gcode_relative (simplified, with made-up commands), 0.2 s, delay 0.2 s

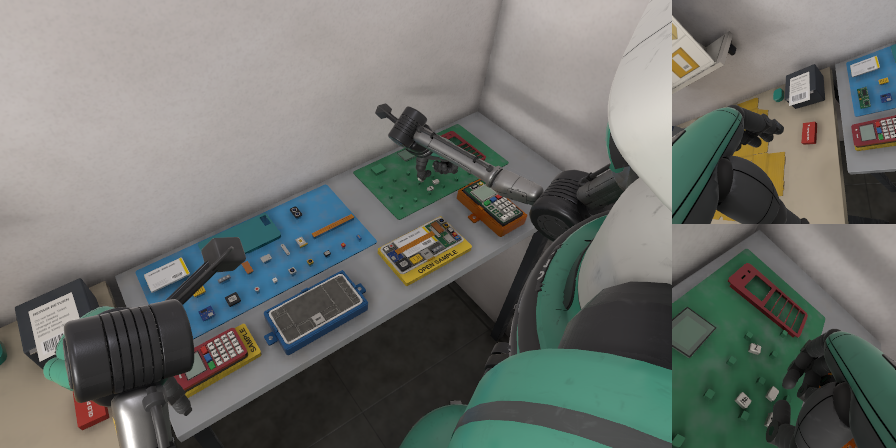R 409 -469 31, -1 0 -100, -38 -92 1, 4, tips 17 33 106, 18 61 108, 6 43 74, -9 40 65, -21 39 59. L 415 273 340, 0 0 -100, -100 0 0, 96, tips 15 12 123, 21 -106 124, 4 -106 125, -12 -107 122, -28 -104 102. Base. Camera 116 328 812, 39 -53 -75, -83 -56 -3

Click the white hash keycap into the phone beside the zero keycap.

T1 G91 G1 X1.3 Y0.8 Z-2.1 A0.0 B0.0 C0.0 S4.6
